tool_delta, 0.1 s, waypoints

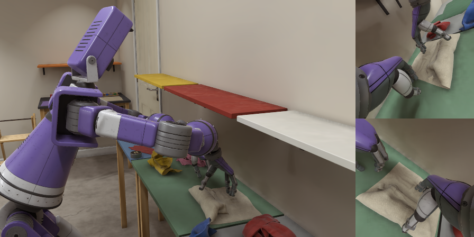R 133 543 1211, -27 96 -8, 91 28 30, 96, tips 15 -12 123, 21 104 125, 4 106 125, -13 107 122. L 98 550 1368, 11 99 -6, -87 12 48, 22, tips 15 -29 124, 21 -65 125, 4 -65 125, -12 -66 122. Base. Camera 605, 0 22 98, 100 2 0

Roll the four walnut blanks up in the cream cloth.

R500495499493500501500t500500500i500502500m500500500r500499500 L500483503498500499499t500500500i500500500m500500500r500500500 B500500500
